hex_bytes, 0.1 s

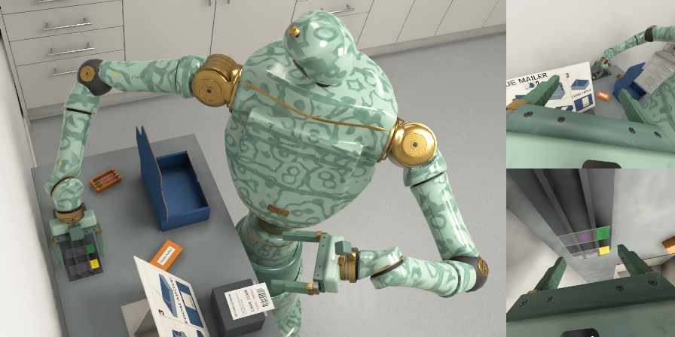R -256 1395 697, 21 85 -48, 92 -1 39, 95. L 214 1020 534, -92 35 19, 23 7 97, 110. Base. Camera 1435, 12 80 59, 99 -15 0

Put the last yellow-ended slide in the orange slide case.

81C7EF83280080080034A800800800800800800000800800800
